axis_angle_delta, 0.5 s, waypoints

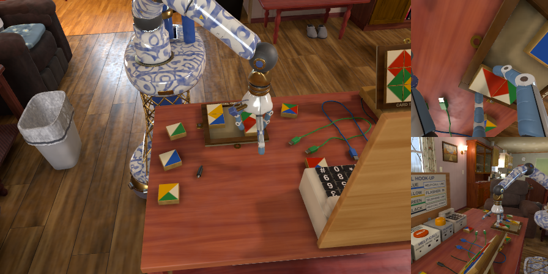R 488 321 814, -1 -1 -100, -100 3 1, 109, tips 0 -112 126, 34 17 148, -33 17 148. Base. Camera 1139 129 1426, -72 4 -69, 10 99 -4

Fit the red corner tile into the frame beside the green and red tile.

position: 0.0 0.0 0.0; rotation: 0.81 -0.46 -0.36 0.1; gripper: 12.7; thumb: 0.0 0.1 0.0; index: 1.3 0.8 0.0; middle: -1.2 0.7 0.0
base: 0.0 0.0 0.0
